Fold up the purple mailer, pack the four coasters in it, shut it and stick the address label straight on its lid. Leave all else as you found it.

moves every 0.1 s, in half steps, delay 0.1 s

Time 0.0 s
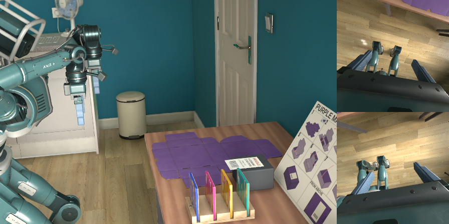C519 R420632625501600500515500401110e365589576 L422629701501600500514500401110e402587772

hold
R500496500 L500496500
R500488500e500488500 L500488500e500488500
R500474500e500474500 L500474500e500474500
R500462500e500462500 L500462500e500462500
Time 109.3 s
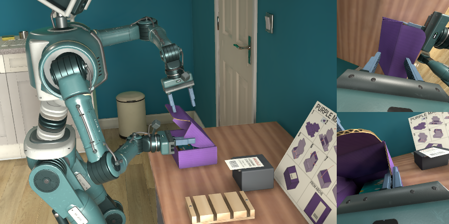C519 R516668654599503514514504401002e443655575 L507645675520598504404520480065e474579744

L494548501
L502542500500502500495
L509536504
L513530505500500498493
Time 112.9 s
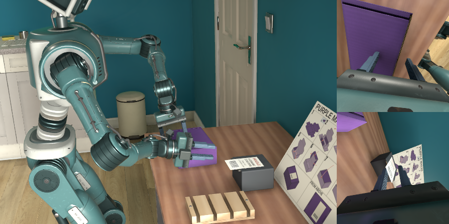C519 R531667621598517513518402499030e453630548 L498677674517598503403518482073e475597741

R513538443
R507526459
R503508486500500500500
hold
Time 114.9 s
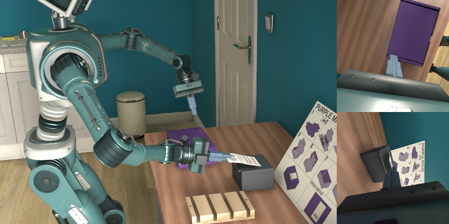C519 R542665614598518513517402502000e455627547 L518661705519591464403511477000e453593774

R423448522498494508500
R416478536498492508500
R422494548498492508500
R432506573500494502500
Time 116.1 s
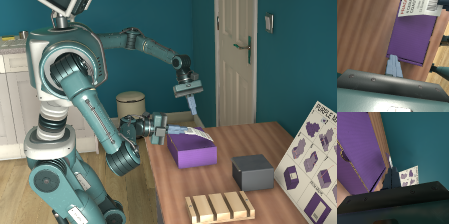C519 R509661663597518518518402504000e458648576 L518661705520592465403512477000e453593774

R480516582e494524581
R487510548
R496504518
hold
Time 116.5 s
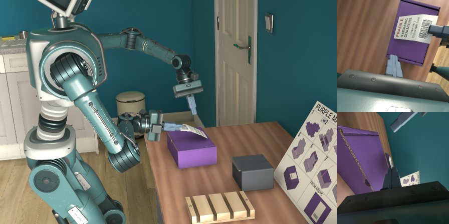C519 R505664677597518518518402504000e457653592 L518661705520592465403512477000e453593774

hold
hold
hold
R496510499
R492520498 L501502494
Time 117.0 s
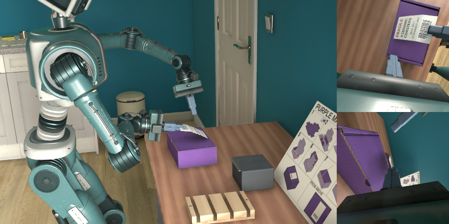C519 R505664677597518518518402504000e457653592 L518661705520592465403512477000e453593774

R490526498499500506500 L510512463
R492526498497500514500 L518524430
R493526496497500522500 L522530413e554516440
R492526498496498526500 L520530412500498500500e551514438
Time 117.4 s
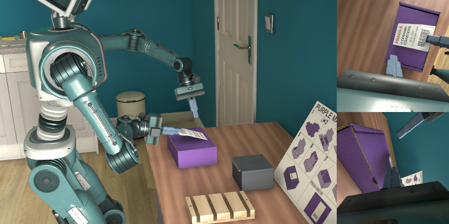C519 R504669677596523518522403505000e455654592 L520663697520592465403512477000e458595769

R496516499496498518500 L518538420e545522436
R498506500 L515546432e536530440
L509540459e521522462
R500500500 L504524484
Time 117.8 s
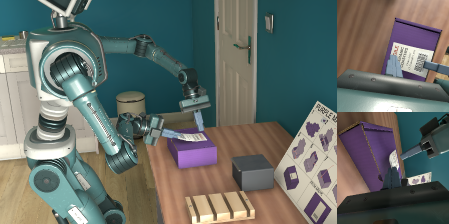C519 R503672676592535518534406507000e455654591 L523672680519592465404511476000e467600756

L498514500
L498510502
hold
hold
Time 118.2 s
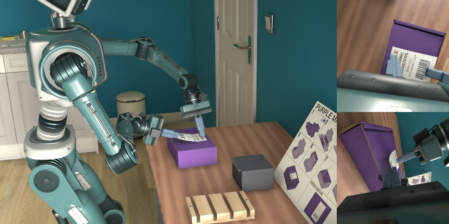C519 R503672676592535518534406507000e455654591 L524674678520591465404512476000e468601754

R494500499500502500510
R486496497
R467490491
R458486478502496500497
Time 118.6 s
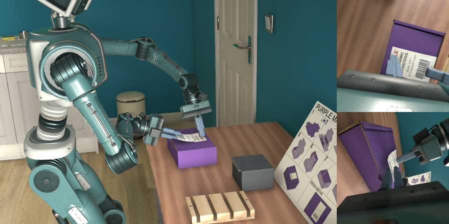C519 R502672676592534517534406507010e455655591 L524674678520591465404512476000e468601754

R484490453500484502500
R519496433499472504490e527448381
R555504437499464506500
R575510457499462506500
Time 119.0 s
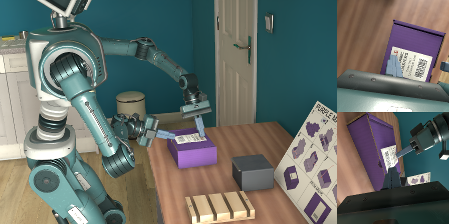C519 R498670667589536527534407511000e455651577 L524674678520591465404512476000e468601754

R576516480500470502500
R565524492500478500500
R531534499
R504536499 L499508504
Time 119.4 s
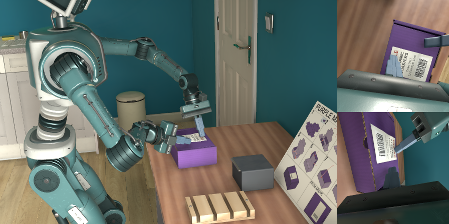C519 R513673661580537546532407518000e461638563 L524674678520591465404512476000e468601754

R489526502500498502500 L498508516
L497508530
L496510544
L497510542
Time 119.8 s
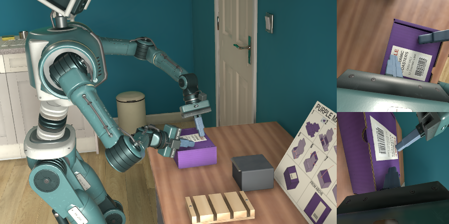C519 R515675661581535548530406518000e461638562 L523674680520591464404512476000e467601755

L502510502
L507510459
L512510429
R491524502 L507510422
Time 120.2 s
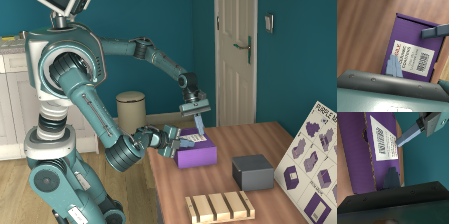C519 R515675661581535548529406518000e460638562 L523674683520592465404512476000e467601755

L472510441e514502474
L443512469e499494506
L444510512e482496535
L457510546e470498553
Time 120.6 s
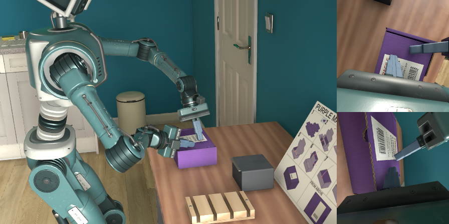C519 R515675661581535548529406518000e460639562 L520675670521592466404513476000e470601750

L470510569
L476510570
R491524502 L476510523
L475510466
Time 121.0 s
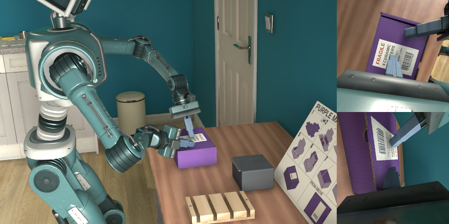C519 R514675661581535548529406518000e460639562 L513675680521591463404513476000e464600760

L470510426
L471510420
L476510472e507506487
L473510527e483492529
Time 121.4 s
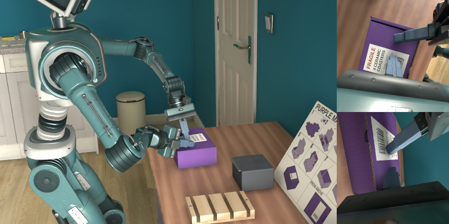C519 R514675661581535548529406518000e460639562 L508675671521592466404513476000e467602755

L475510566e465490554
L477510575
L486508552502500502500
hold
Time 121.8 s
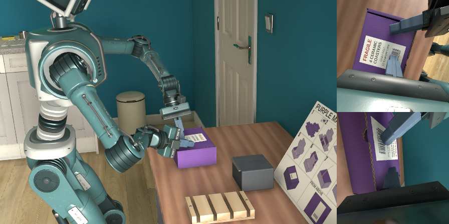C519 R514675661581535548529406518000e460639562 L503675678521591464404512476000e462600763

L499508512
L500508510
L500506510
L496488516
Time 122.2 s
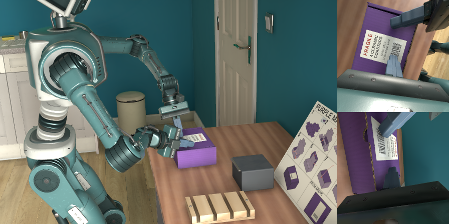C519 R514675661581535548529406518000e460639562 L503675680520591463404512476000e461600764

R494520501 L494466525502500500540
R495498497 L489444547500500500540
R492472488496500507540 L482438572502500500540
R485454458500500502540e498462454 L479438585500500500540
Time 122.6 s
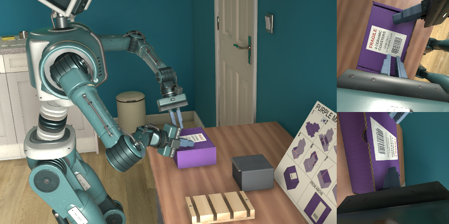C519 R514674661580537548532407519000e461638562 L501667688520591465404512476017e457596769

R477448427500500498540e479446428 L477438585500500500538
R472454408500500498540e462436414 L477438585
R472454408502500498540e453430416 L479442577
R474456408502502498535e450422419 L487464550
